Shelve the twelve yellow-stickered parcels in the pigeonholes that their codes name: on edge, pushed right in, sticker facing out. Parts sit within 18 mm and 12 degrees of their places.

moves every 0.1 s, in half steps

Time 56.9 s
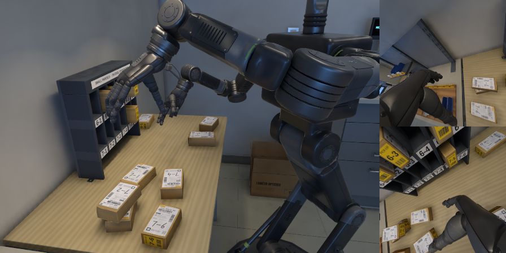C523 R474602510482555418440559553096t515488623i523605625m506607625r490540566l478539560e559593574 L469552396500600500594500533096t515512623i521394624m504394625r487393622l472396602e551528356

R523560410525448539500
R521562413522450542500
R517568415518448544500
R514574424514450545500e513512488
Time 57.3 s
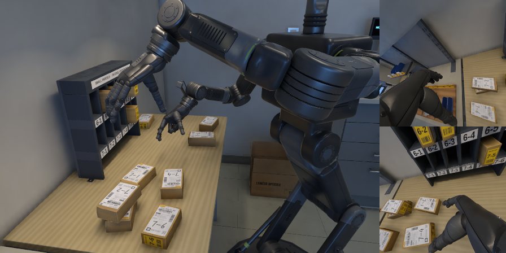C523 R478616492494565424410529532096t515488623i523605625m506607625r490540566l478539560e562597571 L469552396500600500594500533096t515512623i521394624m504394625r487393622l472396602e551528356

R511578432510452543500
R510570450505460538500
R504554467502470528500
R502532486502482516500
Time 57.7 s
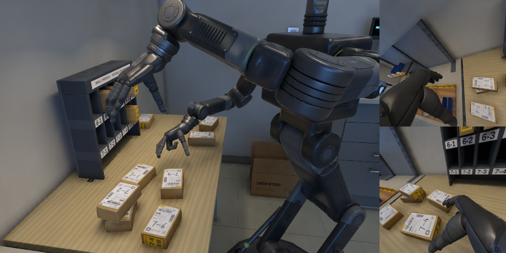C523 R481630481499568427400503504096t515488623i523605625m506607625r490540566l478539560e563597570 L469552396500600500594500533096t515512623i521394624m504394625r487393622l472396602e551528356

R499514494501492508500
hold
hold
hold
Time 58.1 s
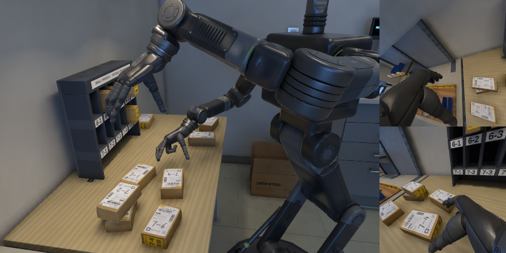C523 R480632480500568427400500500096t515488623i523605625m506607625r490540566l478539560e562597571 L469552396500600500594500533096t515512623i521394624m504394625r487393622l472396602e551528356

R503502496
R507508489
R507520479500502500500
R506528471
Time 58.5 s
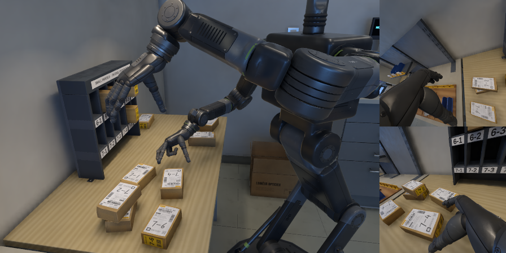C523 R481635478499568427400500501096t515488623i523605625m506607625r490540566l478539560e563599568 L469552396500600500594500533096t515512623i521394624m504394625r487393622l472396602e551528356

R506536465
R503536463
R502532469
R501524480
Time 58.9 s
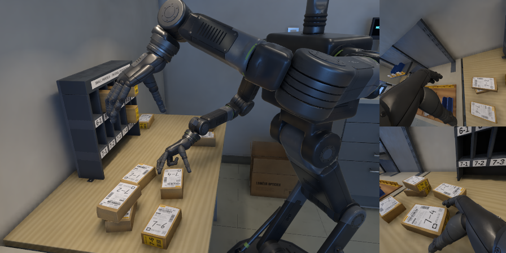C523 R482643471499568427400500501096t515488623i523605625m506607625r490540566l478539560e564605561 L469552396500600500594500533096t515512623i521394624m504394625r487393622l472396602e551528356

R501512490
R501504494
hold
hold
hold
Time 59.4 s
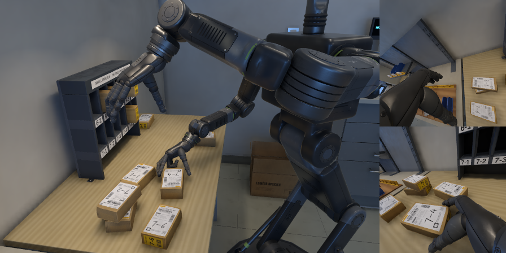C523 R482644470499568427400500501096t515488623i523605625m506607625r490540566l478539560e564606559 L469552396500600500594500533096t515512623i521394624m504394625r487393622l472396602e551528356

Rt500505502i500494501m500494500
Rt500511502i500488501m500489500
Rt500511501i501496501m500488500
Rt500499500i501506498m500488500
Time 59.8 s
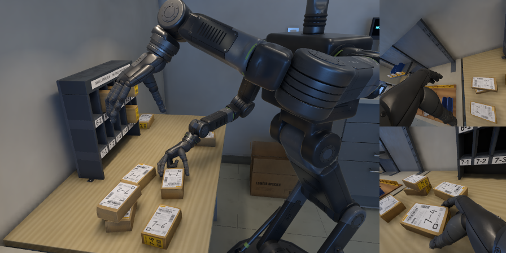C523 R482644470499568427400500501084t515497625i523596626m506596625r490540566l478539560e564606559 L469552396500600500594500533096t515512623i521394624m504394625r487393622l472396602e551528356

Rt500496500m500488500
Rt500504500i499500500m501500500
Rt501519502i499492502m500499500r500500498l500500498
Rt501528501i499488502m500495499r500500497l501500497
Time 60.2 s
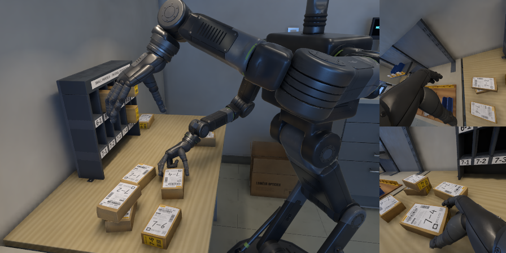C523 R482644470499568427400500501082t515499625i523599626m506594625r490540565l478539559e564606559 L469552396500600500594500533096t515512623i521394624m504394625r487393622l472396602e551528356

R502492500i500490501m500489499r500500497
R500480502500502498500i500491501m500485499r500500497l501501497
R501464506499508492500t500517500i500492501m500484499r500500497
R502450514498520482500m500485499r500500497l500501498
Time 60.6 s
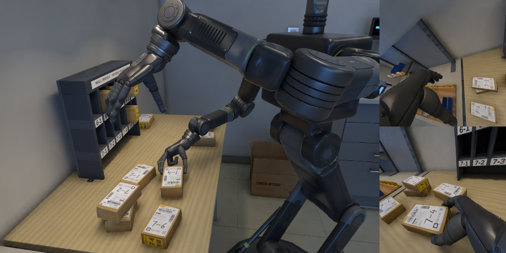C523 R481641471499568427400502504075t515503625i523594626m506593625r490540561l479540555e564606559 L469552396500600500594500533096t515512623i521394624m504394625r487393622l472396602e551528356

R502442528494532472500t501518500i500494501m500486499r500500497l500500498
R502440544491542463500
R503448556488548457500r500501498l500501498
R500454564484552456500e509506491
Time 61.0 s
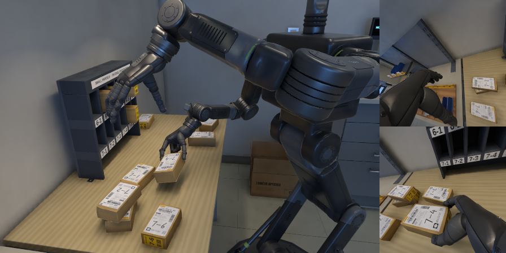C523 R481630479495565424408527530075t514503625i524594627m506593625r490540558l479540553e569609555 L469552396500600500594500533096t515512623i521394624m504394625r487393622l472396602e551528356

R499460569480552456500
R497462573476552457500t502518500r499501498l500501499
R499466573471552459500
R497468573467552464500
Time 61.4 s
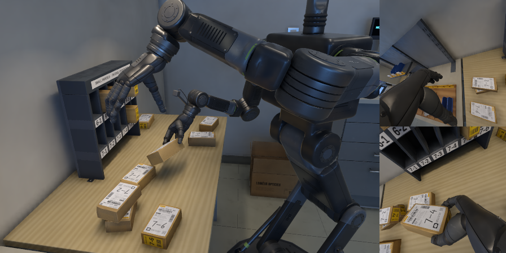C523 R480622493483555418437558552075t515503625i524594627m506593625r490541556l478542551e570610554 L469552396500600500594500533096t515512623i521394624m504394625r487393622l472396602e551528356

R495470573465552466500r500502499
R493472573462552471500
R489476572460554475500
R487478570457552477500
